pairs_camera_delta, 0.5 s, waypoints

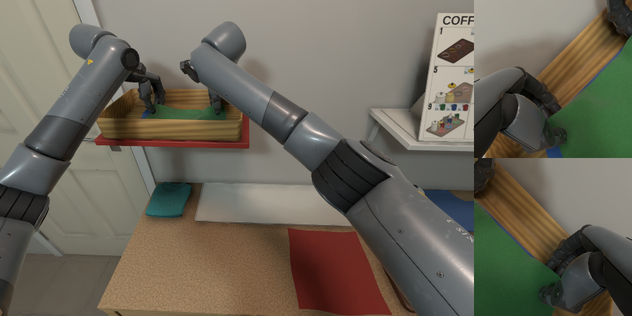R -63 -158 631, -1 75 67, -18 -66 73, 21, tips 17 28 123, 25 67 124, 6 65 125, -13 41 67. L -253 -162 634, 2 73 68, -25 66 -71, 20, tips 17 -29 124, 25 -65 125, 6 -66 125, -13 -40 66. Base. Head 6 38. Camera 673, 0 -79 -62

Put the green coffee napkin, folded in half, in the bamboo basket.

R: position x=+0 y=+5 z=-4 rotation rx=-0.1 ry=+0.0 rz=+0.0 grip=-15 thumb thumb_x=+0 thumb_y=+7 thumb_z=+0 index index_x=+0 index_y=-8 index_z=+0 middle middle_x=+0 middle_y=-10 middle_z=+0 ring ring_x=+0 ring_y=+0 ring_z=+0 | L: position x=+0 y=+3 z=-4 grip=-19 thumb thumb_x=+0 thumb_y=-10 thumb_z=+0 index index_x=-2 index_y=+12 index_z=+0 middle middle_x=+0 middle_y=+10 middle_z=+0 ring ring_x=+0 ring_y=+0 ring_z=-1 | base forward=+0 left=+0 turn_left=+0.0 | head pan=-0.2 tilt=+0.0
